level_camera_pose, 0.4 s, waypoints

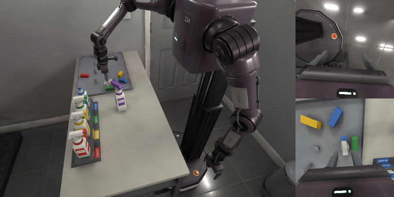R -296 690 942, 0 100 0, 25 0 -97, 42. L 403 1057 446, 1 100 1, 28 0 -96, 110. Base. Camera 1625, 0 69 72, 100 0 0
R426673486500600500525500403042 L601764361501600501528500404110 B500500500

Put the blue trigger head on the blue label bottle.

R426681485500600500525499403002
